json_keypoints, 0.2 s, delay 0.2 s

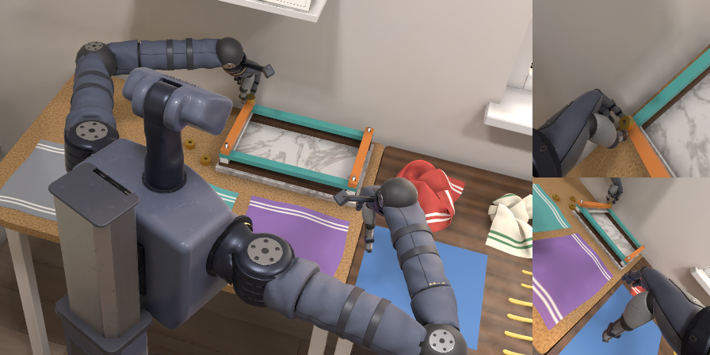R 405 -244 932, 0 0 -100, 74 67 0, 96, tips 15 -12 123, 21 106 124, 4 106 125, -13 107 122, -28 104 102. L 636 273 868, 0 0 -100, -97 -22 0, 8, tips 9 -30 124, 16 -63 126, 7 -44 70, -10 -40 63, -21 -40 57. Base. Camera -675 -732 2144, 59 42 -69, 63 -77 8
{"right": {"points": [405.6, -244.2, 1051.8, 362.2, -283.0, 931.9, 448.6, -205.6, 931.8], "thumb": [15.0, -12.0, 123.1], "index": [21.1, 105.6, 124.2], "middle": [4.0, 106.3, 125.3], "ring": [-12.5, 106.7, 121.6], "little": [-28.1, 104.4, 102.2]}, "left": {"points": [635.6, 273.2, 988.2, 622.3, 270.2, 868.1, 649.9, 276.6, 868.3], "thumb": [9.3, -30.3, 123.9], "index": [16.1, -62.9, 126.0], "middle": [7.1, -44.3, 70.2], "ring": [-9.7, -40.2, 63.0], "little": [-21.0, -40.2, 56.6]}, "base": [0.0, 0.0, 0.000]}

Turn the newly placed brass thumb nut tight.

{"right": {"points": [405.3, -244.7, 1051.8, 361.9, -283.4, 931.9, 448.3, -206.0, 931.8]}, "left": {"points": [635.2, 271.1, 988.2, 625.8, 268.8, 868.2, 645.3, 273.2, 868.2], "thumb": [10.3, -48.6, 120.8], "index": [21.7, -44.6, 121.0], "middle": [7.1, -44.3, 70.3], "little": [-20.7, -40.3, 56.8]}}
